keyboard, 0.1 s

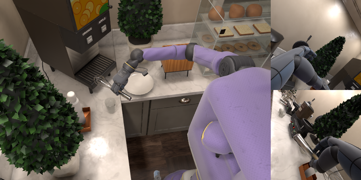R -82 821 649, -26 95 -15, -63 -29 -72, 13, tips 17 25 105, 26 54 107, 7 54 107. L 15 580 151, -33 11 94, 94 5 33, 83, tips 17 11 104, 26 -92 107, 7 -92 107. Camera 1996, 0 78 62, 100 -1 0

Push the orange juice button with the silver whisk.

R> d4 r19 w16 q1 x13
